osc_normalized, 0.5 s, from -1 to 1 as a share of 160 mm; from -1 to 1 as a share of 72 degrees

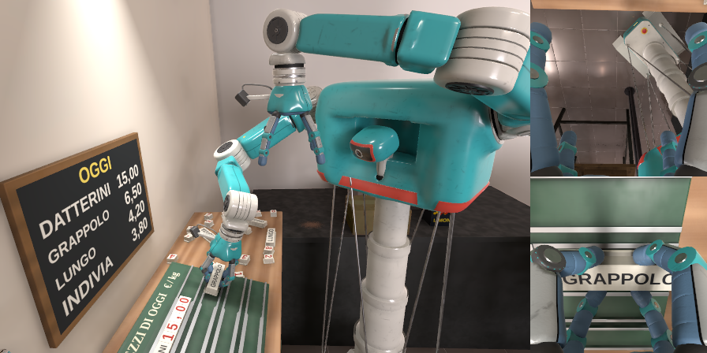R 489 -229 80, 25 -25 -93, -97 -1 -26, 38, tips 0 -26 122, 25 0 122, 0 25 122, -25 0 122. L 418 -25 431, 0 0 -100, 0 -100 0, 126, tips 0 73 123, 73 0 123, 0 -73 123, -73 0 123. Base. Camera 846 372 573, -64 -71 -31, -73 68 -4

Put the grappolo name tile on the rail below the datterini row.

[0.017, 0.015, -0.041, -0.014, -0.012, 0.004, 0.64, 0.000, 0.000, 0.000, 0.000, 0.000, 0.000, 0.000, 0.000, 0.000, 0.000, 0.000, 0.000, 0.000, 0.000, 0.000, 0.000, 0.000, 0.000, -1.00, 0.000, 0.000, 0.000, 0.000, 0.000, 0.000, 0.000, 0.000, 0.000, 0.000, 0.000, 0.000, 0.000, 0.000, 0.000]
